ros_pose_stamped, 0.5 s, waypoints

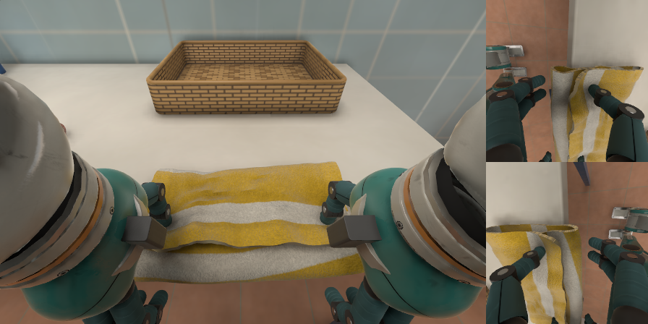R 296 -107 13, 31 -1 -95, -95 -1 -31, 66, tips 0 -42 146, 12 41 147, -12 41 147. L 293 99 13, 29 2 -96, 96 -1 29, 65, tips 0 42 146, 12 -41 147, -12 -41 147. Base. Head 0 42. Camera 192 0 247, 74 0 -67, 0 -100 0
right_pose: {position: {x: 0.2962, y: -0.1068, z: 0.0128}, orientation: {x: -0.701, y: 0.696, z: -0.112, w: 0.108}}
right_gripper: {position: 0.0658}
right_thumb: {thumb_x: 0.0000, thumb_y: -0.0423, thumb_z: 0.1458}
right_index: {index_x: 0.0115, index_y: 0.0406, index_z: 0.1468}
right_middle: {middle_x: -0.0115, middle_y: 0.0406, middle_z: 0.1467}
left_pose: {position: {x: 0.2932, y: 0.0986, z: 0.0129}, orientation: {x: 0.701, y: 0.698, z: 0.111, w: 0.098}}
left_gripper: {position: 0.0655}
left_thumb: {thumb_x: 0.0000, thumb_y: 0.0420, thumb_z: 0.1458}
left_index: {index_x: 0.0115, index_y: -0.0407, index_z: 0.1469}
left_middle: {middle_x: -0.0115, middle_y: -0.0405, middle_z: 0.1467}
base: {forward: 0.0000, left: 0.0000, turn_left: 0.000}
head: {pan: 0.000, tilt: 0.735}

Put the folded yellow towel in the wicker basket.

right_pose: {position: {x: 0.2960, y: -0.1066, z: 0.0110}, orientation: {x: -0.701, y: 0.696, z: -0.112, w: 0.107}}
right_gripper: {position: 0.0591}
right_thumb: {thumb_x: 0.0000, thumb_y: -0.0375, thumb_z: 0.1452}
right_index: {index_x: 0.0115, index_y: 0.0376, index_z: 0.1468}
right_middle: {middle_x: -0.0115, middle_y: 0.0376, middle_z: 0.1467}
left_pose: {position: {x: 0.2940, y: 0.0985, z: 0.0112}, orientation: {x: 0.701, y: 0.698, z: 0.111, w: 0.097}}
left_gripper: {position: 0.0592}
left_thumb: {thumb_x: 0.0000, thumb_y: 0.0375, thumb_z: 0.1459}
left_index: {index_x: 0.0115, index_y: -0.0377, index_z: 0.1469}
left_middle: {middle_x: -0.0115, middle_y: -0.0375, middle_z: 0.1467}
